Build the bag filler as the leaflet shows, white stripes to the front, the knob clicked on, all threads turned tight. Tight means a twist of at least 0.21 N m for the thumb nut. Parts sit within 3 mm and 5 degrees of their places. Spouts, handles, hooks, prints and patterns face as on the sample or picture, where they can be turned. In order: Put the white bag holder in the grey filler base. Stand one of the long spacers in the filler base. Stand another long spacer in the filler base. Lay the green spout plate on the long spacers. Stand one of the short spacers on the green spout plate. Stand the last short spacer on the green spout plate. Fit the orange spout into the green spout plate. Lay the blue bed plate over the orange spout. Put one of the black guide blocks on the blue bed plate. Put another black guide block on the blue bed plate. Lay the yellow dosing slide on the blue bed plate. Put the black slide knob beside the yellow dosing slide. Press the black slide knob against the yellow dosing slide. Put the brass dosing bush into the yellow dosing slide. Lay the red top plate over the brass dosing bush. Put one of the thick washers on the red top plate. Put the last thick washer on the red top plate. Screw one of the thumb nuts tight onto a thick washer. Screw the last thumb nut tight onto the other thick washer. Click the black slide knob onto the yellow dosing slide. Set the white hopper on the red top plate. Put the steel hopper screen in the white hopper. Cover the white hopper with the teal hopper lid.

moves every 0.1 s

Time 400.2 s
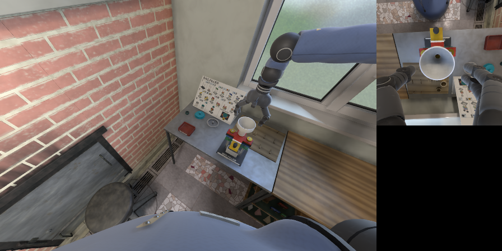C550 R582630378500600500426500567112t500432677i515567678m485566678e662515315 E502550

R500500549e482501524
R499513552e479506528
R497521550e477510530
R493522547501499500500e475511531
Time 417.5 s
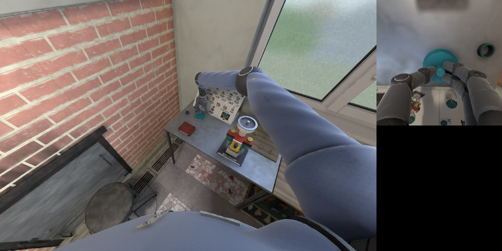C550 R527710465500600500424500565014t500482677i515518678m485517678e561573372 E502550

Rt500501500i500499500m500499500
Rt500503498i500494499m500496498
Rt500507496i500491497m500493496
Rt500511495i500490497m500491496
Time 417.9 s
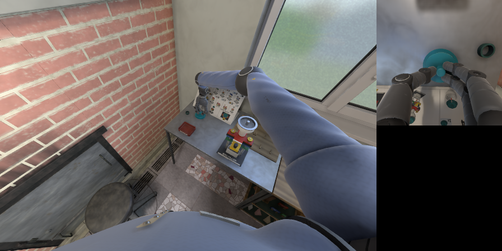C550 R527710465500600500424500565011t500483676i515517678m485515678e561573372 E502550

Ri500492497
hold
Rm500493498
hold
R500498498
R500492498
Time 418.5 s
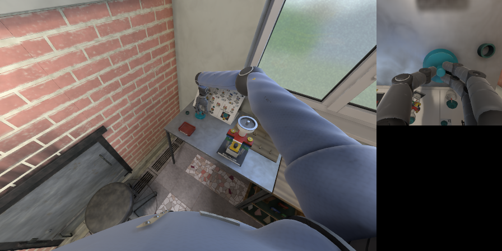C550 R527710465500600500424500565009t500484676i515516678m485514677e561573372 E502550

R500485498
R500474497
R502466495
R505455491e520469502
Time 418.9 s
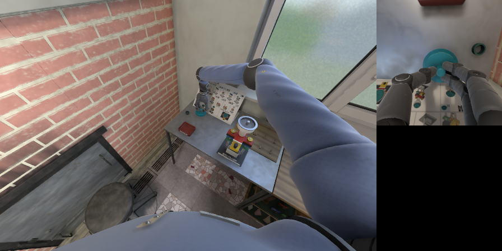C550 R528698464500600500424500565009t500484676i515516678m485514677e567566372 E502550

R508451485e527463500
R511450479
R514452474
R517456470499500501500
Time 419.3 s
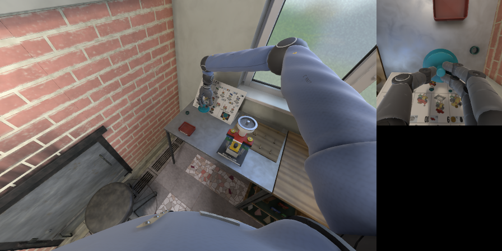C550 R532680457500600501424500565009t500484676i515516678m485514677e584548371 E502550

R519459467e542471488
R521463464e541473486
R521464463e540475484
R522466462e540478482
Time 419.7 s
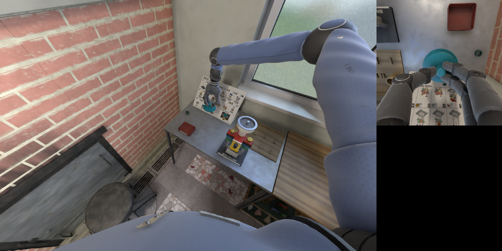C550 R542663441500600501424499565009t500484676i515516678m485514677e604535364 E502550

R522466462e540481480
R523466461e539479478
R523467461
R523466461499500500500
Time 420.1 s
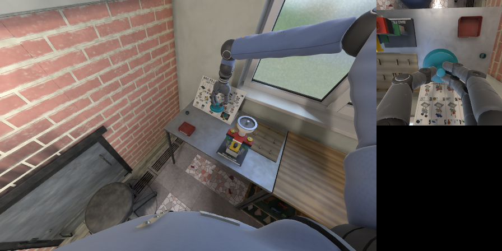C550 R551649425499600501424499565009t500484676i515516678m485514677e622525354 E502550

R522466461
R523466461
R523466461e532482472
R523466461e530482471
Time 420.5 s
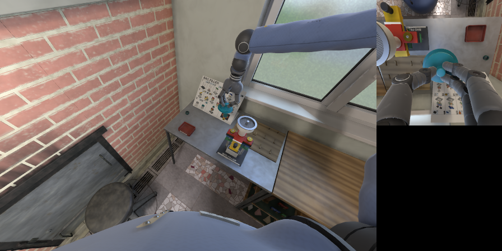C550 R560637411499600502424498565009t500484676i515516678m485514677e637517341 E502550

R522466461e531484469
R522466461e530487468
R522466462e529488467
R523468461e530491465
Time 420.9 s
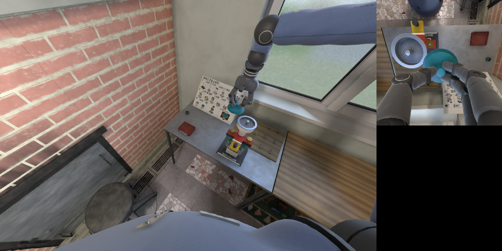C550 R569623395499600502424498565009t500484676i515516678m485514677e650511327 E502550

R524470460499501500500e530493463
R525478458e530498462
R524489458e529502463
R518508468e519500474
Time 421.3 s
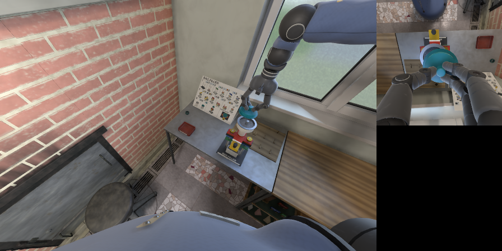C550 R580614378499600502425498566009t500484676i515516678m485514677e663509311 E502550

R510522480e510502487
R503524492e504506498
R500518497
R499508500
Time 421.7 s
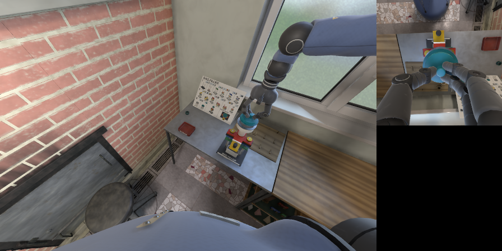C550 R583624373499600501425499566009t500484676i515516678m485514677e665510308 E502550

hold
hold
hold
hold
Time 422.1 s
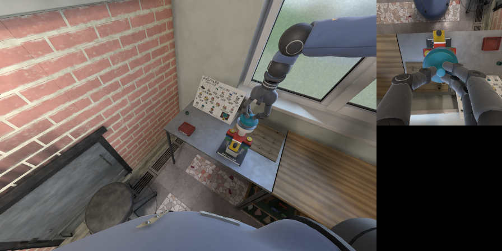C550 R583624373499600501425499566009t500484676i515516678m485514677e665510308 E502550

hold
R498499499
hold
hold
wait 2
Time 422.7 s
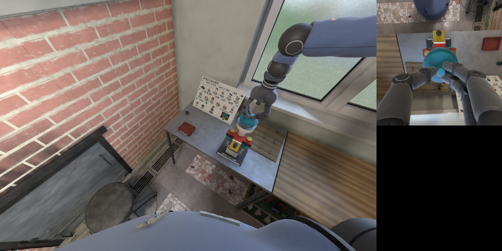C550 R583624373499600501425499566009t500484676i515516678m485514677e665510308 E502550

hold
R498498499
hold
R498498499
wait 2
R498504500
R498508500
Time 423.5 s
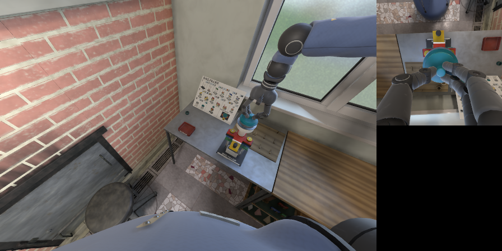C550 R582625374499600501425499566009t500484676i515516678m485514677e665511309 E502550

R499509500
R499507499
R499505498
R499503498
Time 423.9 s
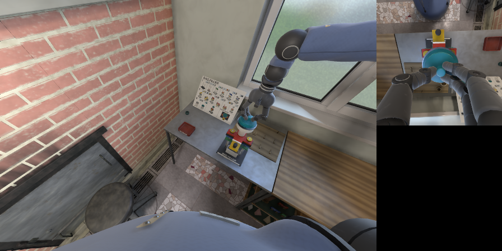C550 R582629374499600501425499566009t500484676i515516678m485514677e665513310 E502550

R498501499
R498500499
hold
hold
